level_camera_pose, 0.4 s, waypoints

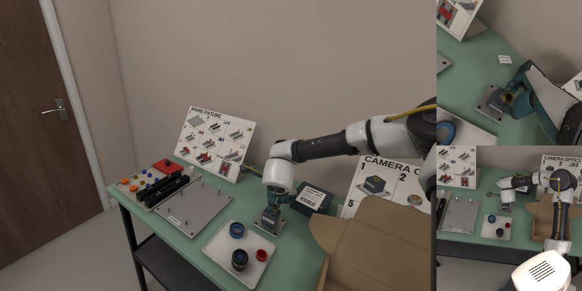R 208 477 492, 0 100 0, 56 0 83, 27, tips 15 25 124, 24 68 126, 6 67 125, -10 43 56, -22 42 51. Base. Camera 1419, 2 45 89, 100 -4 0
R552619373500600500556500583027t500500500i500500500m500500500r500500500l500500500 B500500500

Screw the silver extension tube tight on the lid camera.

R552619373500600500599500515012t501523493i498490498m500491497l501499500
